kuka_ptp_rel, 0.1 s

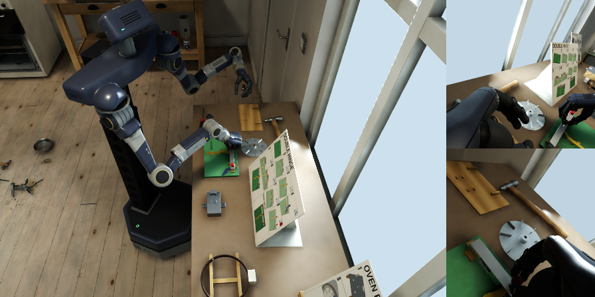R joints 9 39 -66 88 31 -66 18, 442 111 912, -7 7 -99, 70 71 0, 7, tips 15 37 124, 24 57 125, 6 59 125, -10 43 56, -22 42 51. L joints 83 36 -35 82 88 -106 -7, 386 376 1040, -7 -82 -57, -100 9 0, 22, tips 15 -29 124, 24 -65 125, 6 -66 125, -10 -40 66, -22 -39 59. Torso joints 651. Base. Camera 807 -908 2077, -25 63 -74, 93 37 0

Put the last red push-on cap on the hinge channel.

R: PTP_REL {A1 0.23, A2 -0.19, A3 0.12, A4 -0.01, A5 0.53, A6 0.10, A7 -0.25}
R: GRIP(0.0)
L: GRIP(22.2)
